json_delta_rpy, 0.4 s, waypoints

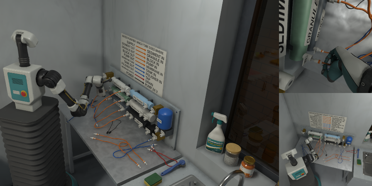R 550 -325 972, 84 34 -43, -31 -35 -88, 0, tips 18 37 106, 19 53 108, 7 45 62, -10 43 56, -22 42 51. Base. Camera -1346 -1120 1970, 87 21 -44, 26 -97 5

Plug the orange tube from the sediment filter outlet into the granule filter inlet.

{"arm": {"position": {"x": 2.3, "y": -1.7, "z": 0.2}, "thumb": {"thumb_x": 1.0, "thumb_y": 11.6, "thumb_z": -6.5}, "index": {"index_x": 2.5, "index_y": -10.9, "index_z": -7.3}, "middle": {"middle_x": 0.0, "middle_y": -0.8, "middle_z": 0.2}, "ring": {"ring_x": -0.2, "ring_y": 0.3, "ring_z": -0.1}, "little": {"little_x": 0.4, "little_y": 0.0, "little_z": -0.1}}, "base": {"forward": -0.1, "left": 0.0, "turn_left": 0.0}}
